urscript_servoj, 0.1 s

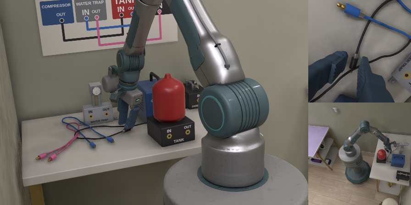R joints -35 34 112 7 18 74, 496 336 43, 20 19 -96, 69 66 28, 23. Torso joints 130. Base. Camera -913 107 606, 94 8 -33, 6 -100 -5
servoj([-0.6081, 0.5949, 1.9493, 0.1298, 0.3176, 1.2968])
rq_move(190)
set_torso([0.130])
set_base([0.000, 0.000, 0.0000])

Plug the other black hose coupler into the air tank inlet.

servoj([-0.6263, 0.6191, 1.9489, 0.1248, 0.2894, 1.3177])
rq_move(197)
set_base([0.000, 0.000, 0.0001])
